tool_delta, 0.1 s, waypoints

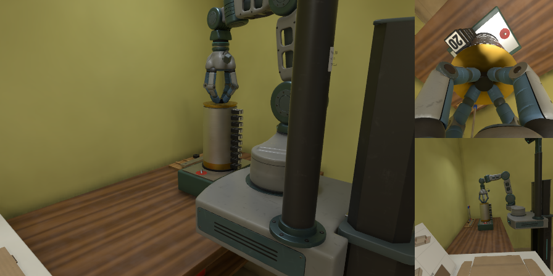R 46 132 1035, 0 100 0, -83 1 56, 23, tips 0 -21 156, 21 0 157, 0 22 157, -21 0 157. Base. Camera 478, 0 26 97, 100 0 0

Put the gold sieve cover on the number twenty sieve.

R500500506500499499485t500515493i473500484m500473484r527500484 B500500500
